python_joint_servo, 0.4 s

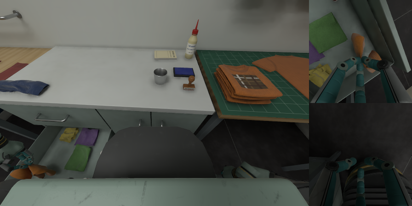R joints -18 73 -49 114 -164 53 72, 132 -418 -20, 0 0 -100, -87 50 0, 24, tips 0 -20 147, 18 10 146, -17 10 147. L joints -47 75 31 85 -133 109 128, 180 638 168, -29 -10 -95, -95 7 29, 0, tips 0 10 147, 5 -3 148, -5 -5 148. Torso joints 134. Base. Head 0 52. Camera 97 0 761, 62 0 -79, 0 -100 0
right.servo_j([-0.322, 1.276, -0.856, 1.991, -2.863, 0.919, 1.261])
right.gripper.move(0.024)
right.move_thumb(0.000, -0.020, 0.147)
right.move_index(0.018, 0.010, 0.146)
right.move_middle(-0.017, 0.010, 0.147)
left.servo_j([-0.821, 1.309, 0.535, 1.490, -2.319, 1.911, 2.241])
left.gripper.move(0.000)
left.move_thumb(0.000, 0.010, 0.147)
left.move_index(0.005, -0.003, 0.148)
left.move_middle(-0.005, -0.005, 0.148)
torso.move(0.134)
base.move(0.000, 0.000, 0.000)
head.move(-0.002, 0.902)

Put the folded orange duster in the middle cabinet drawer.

right.servo_j([-0.322, 1.276, -0.856, 1.991, -2.862, 0.919, 1.260])
right.move_index(0.018, 0.010, 0.147)
left.servo_j([-0.639, 1.379, 0.303, 1.434, -2.237, 1.847, 2.287])
left.gripper.move(0.017)
left.move_thumb(0.000, -0.008, 0.137)
left.move_index(-0.018, 0.011, 0.130)
left.move_middle(0.018, 0.010, 0.131)
